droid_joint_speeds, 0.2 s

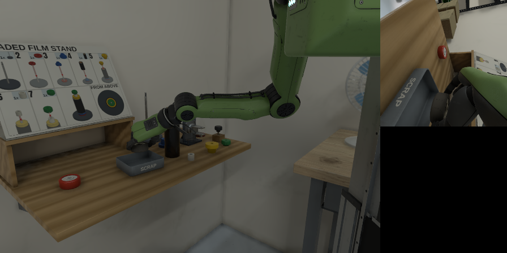R joints -13 32 107 -41 -24, 472 -382 978, 36 -64 -68, 87 50 -1, 34, tips 15 13 124, 15 80 125, 7 45 63, -10 42 56. Torso joints 885. Base. Camera 288 453 1257, 2 -97 -25, -100 -2 0

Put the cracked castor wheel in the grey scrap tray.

[0.06, -0.08, -0.08, 0.01, -0.06, 0.81, 0.000, 0.000, 0.000, 0.000, 0.000, 0.000, 0.000, 0.000, 0.000, 0.000, 0.000, 0.000, 0.000, 0.000, 0.000, 0.00]
